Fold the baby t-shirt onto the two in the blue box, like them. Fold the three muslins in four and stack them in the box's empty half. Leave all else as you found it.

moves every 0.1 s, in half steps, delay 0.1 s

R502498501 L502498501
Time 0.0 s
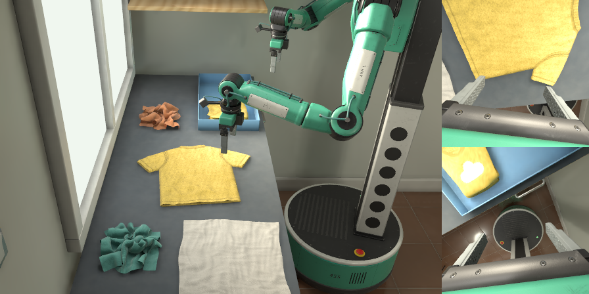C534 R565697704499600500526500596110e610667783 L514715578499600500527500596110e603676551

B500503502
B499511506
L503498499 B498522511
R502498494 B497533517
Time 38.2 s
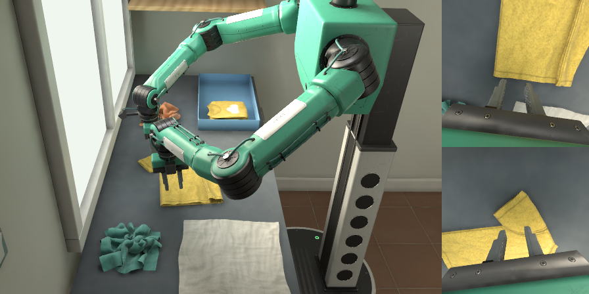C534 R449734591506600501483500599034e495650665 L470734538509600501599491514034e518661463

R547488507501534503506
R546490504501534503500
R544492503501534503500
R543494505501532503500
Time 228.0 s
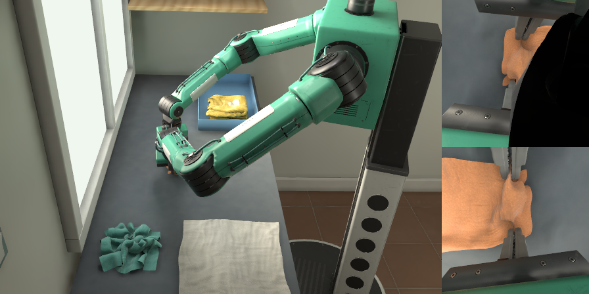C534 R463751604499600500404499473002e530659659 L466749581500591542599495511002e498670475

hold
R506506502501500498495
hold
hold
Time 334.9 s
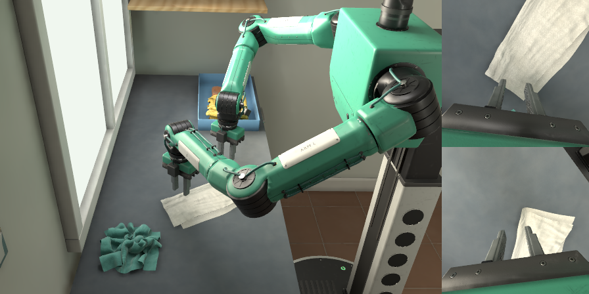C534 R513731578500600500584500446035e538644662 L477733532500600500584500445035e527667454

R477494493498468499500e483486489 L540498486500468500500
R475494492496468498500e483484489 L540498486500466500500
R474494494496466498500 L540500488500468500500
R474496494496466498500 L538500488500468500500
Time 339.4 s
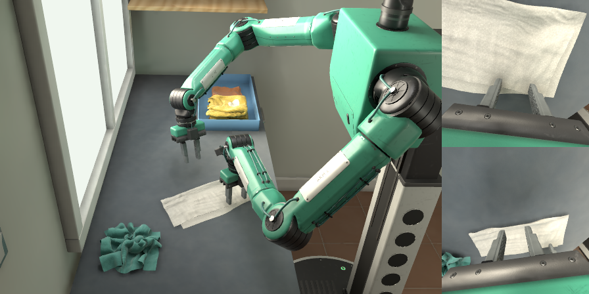C534 R484729570515596477585500553035e529643652 L522750543500600500584499554050e550695454

L503502499
L503502499
L504502502
L507502503
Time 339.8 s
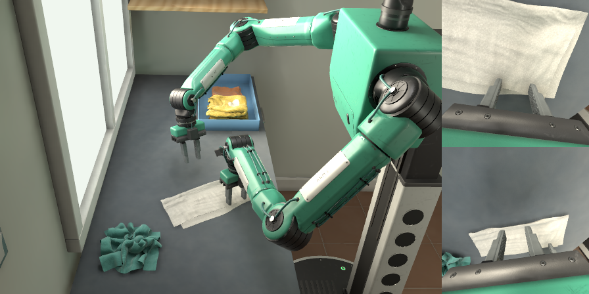C534 R484729570515596477585500553035e529643652 L522750543500600500584499554050e550695454

L511502505
L511502505
L512502503
L512502503
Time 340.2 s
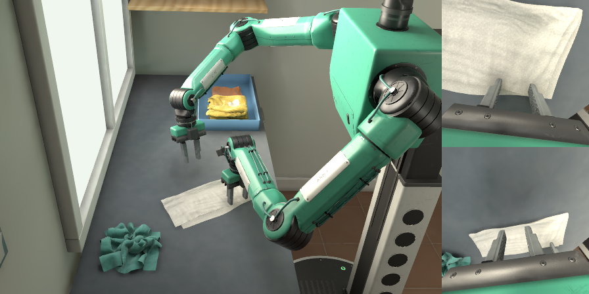C534 R484729570515596477585500553035e529643652 L523751544500600500584500554050e551696455

L511502505
L513502505
L512500503500500500500
hold
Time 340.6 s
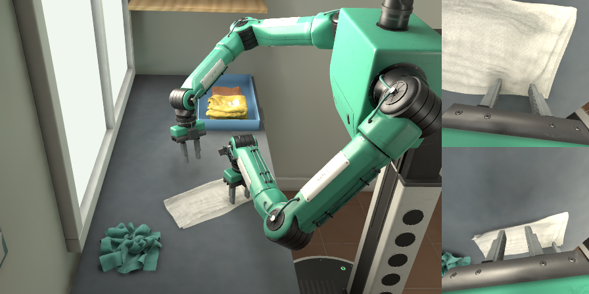C534 R484729570515596477585500553035e529643652 L525751545500600500584500554050e551696456

L503502499
hold
hold
L501482498
L500464494500500500490
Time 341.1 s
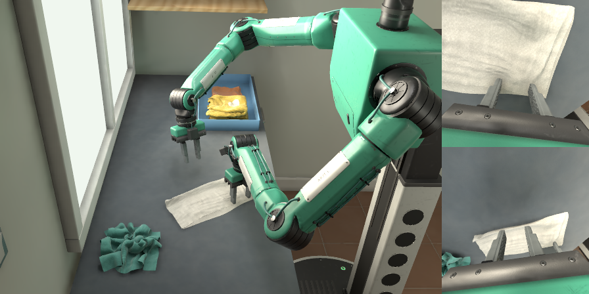C534 R484729570515596477585500553035e529643652 L526751545500600500584500554050e552696456

L492452482500500500484
L483452469
L475462455
L470476446
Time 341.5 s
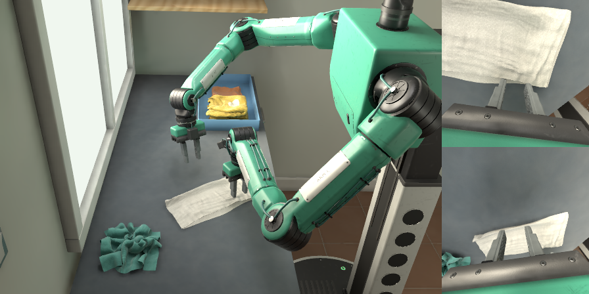C534 R484729570515596477585500553035e529643652 L523741541500600500584500554034e549694453

L466486442
L467490443
L474494452
L482498466
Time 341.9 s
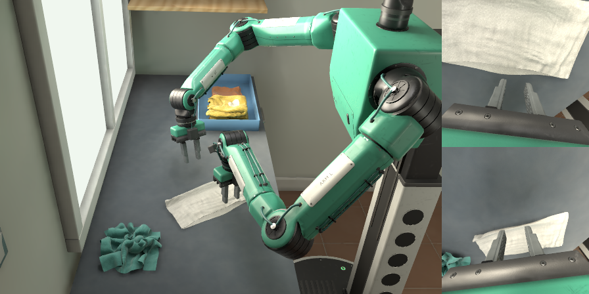C534 R484729570515596477585500553035e529643652 L516738529500600500584500554034e549690443

L491498481
hold
hold
hold
L495510502
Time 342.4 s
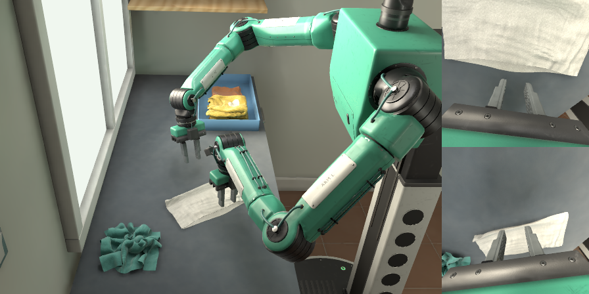C534 R484729570515596477585500553035e529643652 L514738526500600500584500554034e549689440

L489524506
L487538510
L488544508499500502500
L494538504
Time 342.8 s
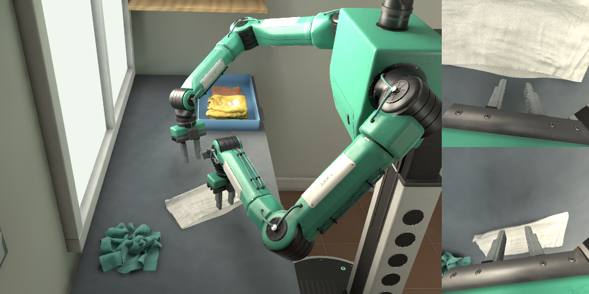C534 R484729570515596477585500553035e529643652 L511743527501600500584500554034e549690442

L499528502
L502514501
hold
hold
